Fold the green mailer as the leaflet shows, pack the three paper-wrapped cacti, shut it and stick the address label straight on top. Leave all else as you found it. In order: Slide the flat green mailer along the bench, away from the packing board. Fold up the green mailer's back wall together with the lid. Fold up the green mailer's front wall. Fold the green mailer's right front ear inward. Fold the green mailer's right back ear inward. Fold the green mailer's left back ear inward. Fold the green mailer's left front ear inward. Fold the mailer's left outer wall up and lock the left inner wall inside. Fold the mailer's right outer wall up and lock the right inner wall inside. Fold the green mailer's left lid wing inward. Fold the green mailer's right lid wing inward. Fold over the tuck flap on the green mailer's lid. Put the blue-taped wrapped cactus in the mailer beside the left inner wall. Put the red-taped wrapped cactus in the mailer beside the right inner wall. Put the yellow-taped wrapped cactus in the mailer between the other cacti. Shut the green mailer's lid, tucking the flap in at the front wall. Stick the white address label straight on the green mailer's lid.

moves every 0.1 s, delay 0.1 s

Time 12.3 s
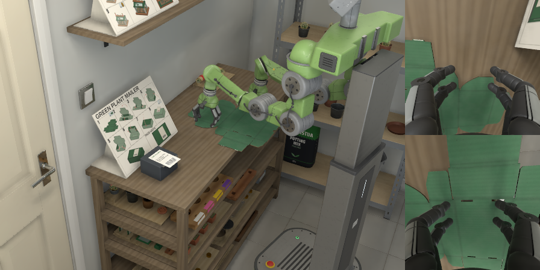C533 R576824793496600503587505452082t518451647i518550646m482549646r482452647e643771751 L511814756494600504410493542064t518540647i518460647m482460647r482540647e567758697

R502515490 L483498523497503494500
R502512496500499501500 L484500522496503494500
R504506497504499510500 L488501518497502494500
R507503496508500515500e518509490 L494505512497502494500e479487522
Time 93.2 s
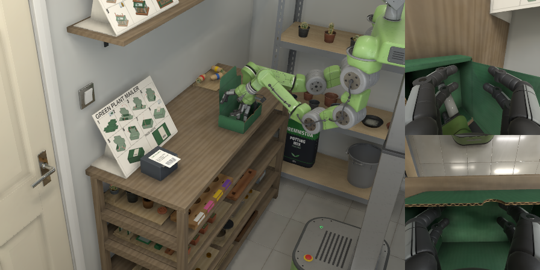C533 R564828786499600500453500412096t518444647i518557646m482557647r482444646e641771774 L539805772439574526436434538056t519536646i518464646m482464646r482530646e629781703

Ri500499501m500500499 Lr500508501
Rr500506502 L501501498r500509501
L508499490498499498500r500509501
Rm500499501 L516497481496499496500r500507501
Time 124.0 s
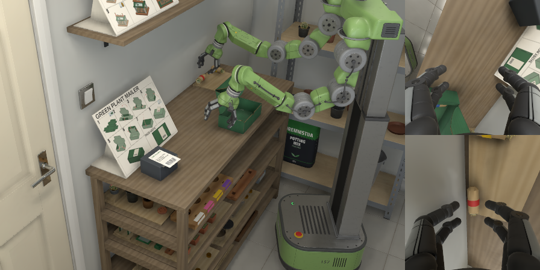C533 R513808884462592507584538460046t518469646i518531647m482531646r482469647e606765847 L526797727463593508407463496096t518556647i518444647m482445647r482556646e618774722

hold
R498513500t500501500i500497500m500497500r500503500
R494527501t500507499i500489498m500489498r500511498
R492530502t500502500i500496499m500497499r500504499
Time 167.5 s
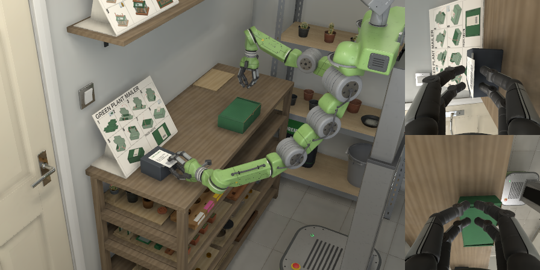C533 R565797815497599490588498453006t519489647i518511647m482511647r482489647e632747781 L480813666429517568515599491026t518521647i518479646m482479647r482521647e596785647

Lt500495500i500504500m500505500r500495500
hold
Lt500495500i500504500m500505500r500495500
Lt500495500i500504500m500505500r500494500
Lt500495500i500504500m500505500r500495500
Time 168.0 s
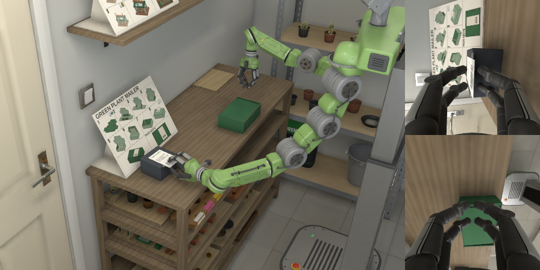C533 R565797815497599490588498453006t519489647i518511647m482511647r482489647e632747781 L480813666429517568515599491018t518516647i518482646m482484647r482516647e596785647

Lt500495500i500504500m500505500r500494500
Lt500495500i500505500m500505500r500494500
Lt500495500i500505500m500505500r500494500
Lt500495500i500505500m500505500r500494500
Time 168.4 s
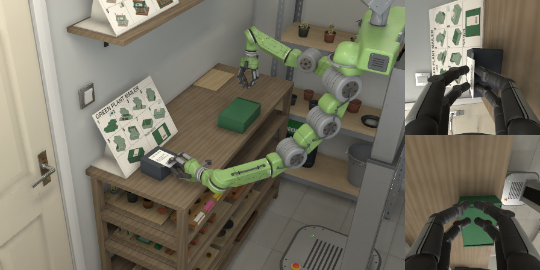C533 R565797815497599490588498453006t519489647i518511647m482511647r482489647e632747781 L480813666429517568515599491007t518510647i518487646m482489647r482510647e596785648

Lt500496500i500505500m500505500
Li500505500m500501500
Lt500498499i500503499m500504498r500496498
Lt500494497i500507496m500509495r500491495
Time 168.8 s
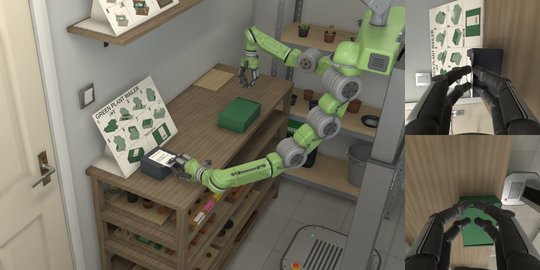C533 R565797815497599490588498453006t519489647i518511647m482511647r482489647e632747781 L480813666429517568515599491000t518506647i518491647m482491648r482506648e596785647

Li500508496m500511495r500490495
Lt500494497
Lm500510496
Li500507497
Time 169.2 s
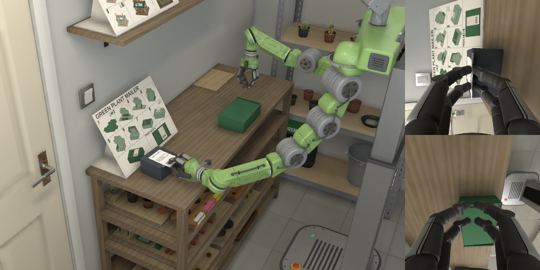C533 R565797815497599490588498453006t519489647i518511647m482511647r482489647e632747781 L480813666429517568515599491000t518505647i518492646m482492647r482505647e596785648

Lr500492496
hold
hold
hold
L502491500
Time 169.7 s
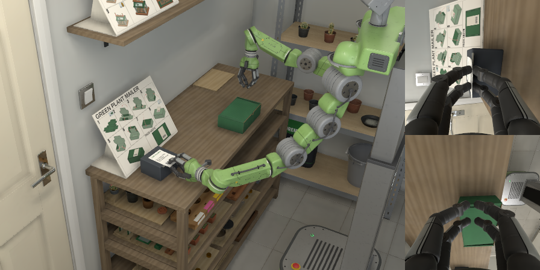C533 R565797815497599490588498453006t519489647i518511647m482511647r482489647e632747781 L480813666429517568515599491000t518505646i518492646m482492647r482504646e596785648

L502483500
L503473501498499497500
L506466505497499495500
L514466518497499494500
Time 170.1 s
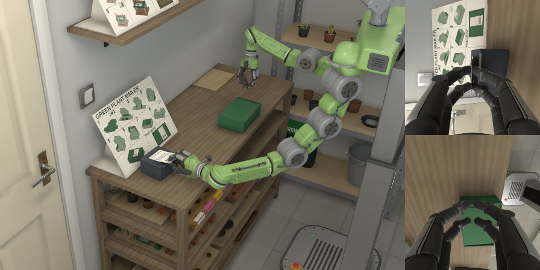C533 R565797815497599490588498453006t519489647i518511647m482511647r482489647e632747781 L480807666429519568517598490000t518505646i518492646m482492647r482505646e598785648

L522472532497500494500
L527482541497500495500
L530492545497499495500
L531496546497499495500
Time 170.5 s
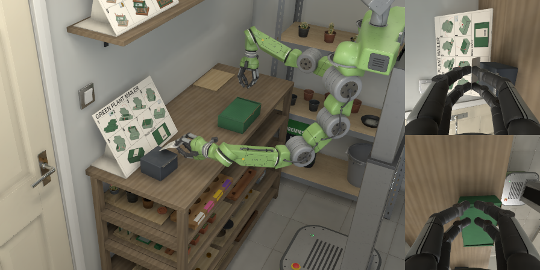C533 R565797815497599490588498453006t519489647i518511647m482511647r482489647e632747781 L488796678430529566525596485000t518505646i518492646m482492647r482505646e607787654

L531496546498500496500
L531497546498500496500
L530498546498500496500
L528498547499500497500
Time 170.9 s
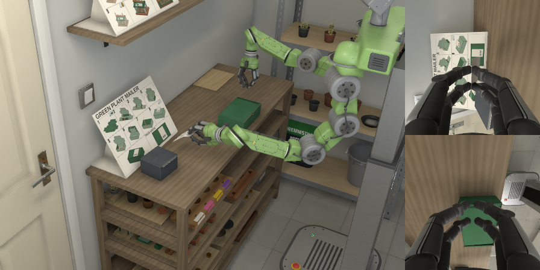C533 R565797815497599490588498453006t519489647i518511647m482511647r482489647e632747781 L503795701432537563533592481000t518505646i518492646m482492647r482505646e622789662

L527499547499500498500
L527499548499500498500
L527499548499500499500
L527499547
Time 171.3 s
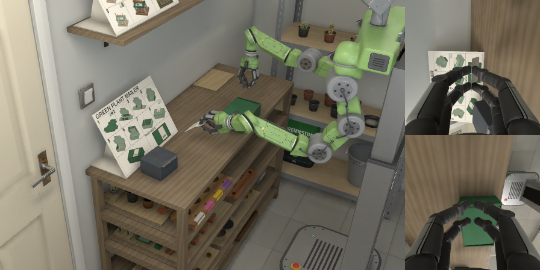C533 R565797815497599490588498453006t519489647i518511647m482511647r482489647e632747781 L513795720432541561537591480000t518505646i518492646m482492647r482505646e628789663

L527499547500499500500
L528500547501499501500
L529500546
L532502543501500502500
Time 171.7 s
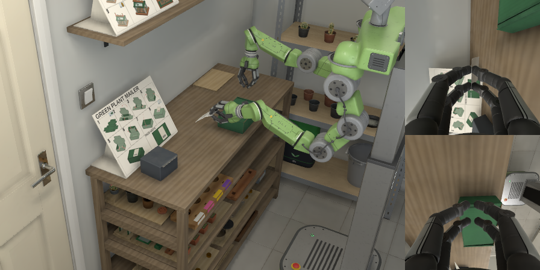C533 R566797815497599490588498453006t519489647i518511647m482511647r482489647e632747781 L524795741431541560537591480000t518505646i518492646m482492647r482505646e631788664

L535503541501499503500
L538504538501499503500
L540504537502500503500
L540505536503500504500
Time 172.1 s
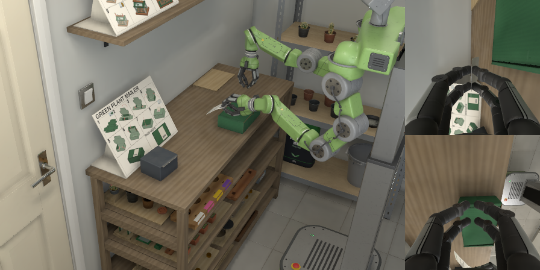C533 R565797816497599490588498453006t519489647i518511647m482511647r482489647e632747781 L539796759429538559534592482000t518505646i518492646m482492647r482505646e633789665

L540505536503499504500
L540505537502499505500
L538504536503500505500
L531504528503500505500
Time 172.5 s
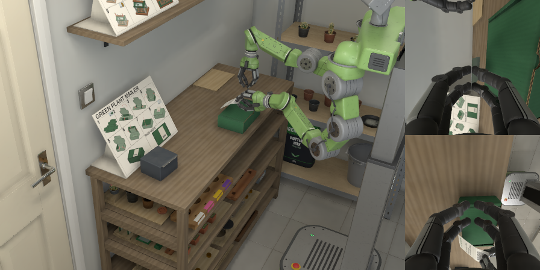C533 R566797816497599490588498453006t519489647i518511647m482511647r482489647e632747781 L558799778426530560527595486000t518505646i518492646m482492647r482505646e633791670

L522503520503499505500
L512501510
hold
hold
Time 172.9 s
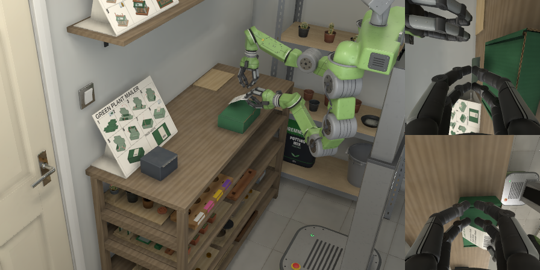C533 R566797816497599490588498453006t519489647i518511647m482511647r482489647e632747781 L566799786423524560521597489000t518505646i518492646m482492647r482505646e633792674

hold
hold
hold
hold
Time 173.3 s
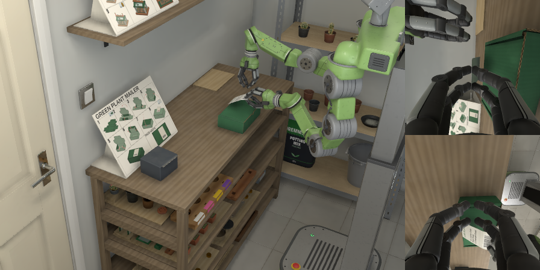C533 R566797816497599490588498453006t519489647i518511647m482511647r482489647e632747781 L566800786424524560522597489000t518505646i518492646m482492647r482505646e633792674

L500499498
hold
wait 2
R494500490499500501500 L502505498499500499500
R487500480 L502511496498500496500i500508496r500493497
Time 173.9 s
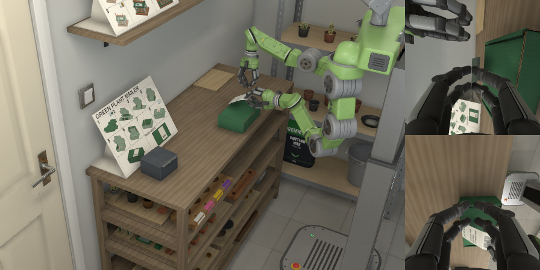C533 R566797816497599490588498453006t519489647i518511647m482511647r482489647e632747781 L566799785424524560522597489000t518505646i518492646m482492647r482505646e633792673

R482500472498500501500 L502513496497500493500
R478500467497500502500 L502512497495500491500
R477501465 L502510498494500490500
R478503466498500501500 L501508499495500490500
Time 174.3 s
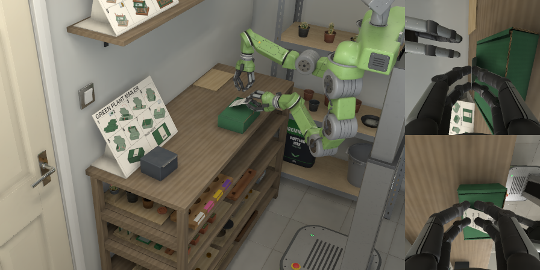C533 R558798805495599486588498453006t519489647i518511647m482511647r482489647e628748777 L567805784426534559530594484000t518505646i518492646m482492647r482505646e633791673

R482512469497500502500 L501504499496501493500
R486520474497500502500 L501502499497501495500
R494522483497500502500 L501501500
R499520492
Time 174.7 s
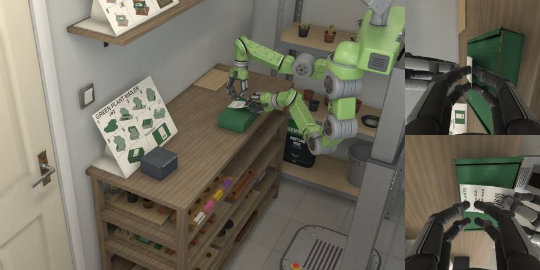C533 R549804790494598483588497453006t519489647i518511647m482511647r482489647e624752772 L567808784431546557541589478000t518505646i518492646m482492647r482505646e632790676

R502518497
R503515499499500501500
R503513499
R502512499
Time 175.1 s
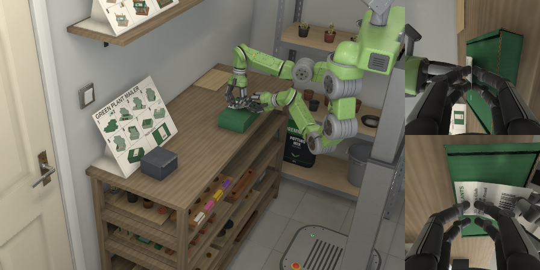C533 R549811789492598481588498453005t518490646i518511647m482511647r482489647e625756772 L567808784431546557541588478000t518505646i518492646m482492647r482505646e632790676

R503513498
hold
Rt500497502
hold
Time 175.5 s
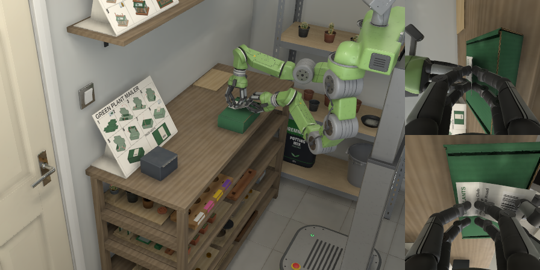C533 R549811790491598482588500453004t518491645i518511646m482511647r482489647e625756772 L567808784431546557541588478000t518505646i518492646m482493647r482505647e632790676

Rt500496503 Lt500496499i500506498m500507497r500494498
Ri500500501 L500498499501500501500t500499499i500502499m500502499r500498499
Rt500495503 L500498499502500503500t500501500i500499500m500499500r500501500
Rt500494503 L501498499502499504500t500501500i500499500m500499500r500501500
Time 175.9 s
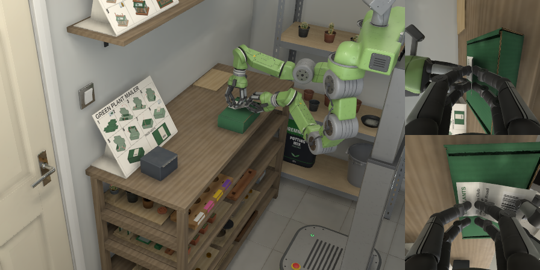C533 R549811790491598482588500453004t518491645i518512646m482511647r482489647e625756772 L567808784431545557540589479000t518506647i518492646m482492647r482505647e632790676

L501498499502500504500t500502500i500498500m500498500r500502500
Rt500493503 L501497499502500504500t500502499i500497500m500497500r500502499
L501497499502500504500t500506499i500494500m500494500r500507499
Rt500492504 L502497499502500504500t500512499i500488500m500490500r500512498
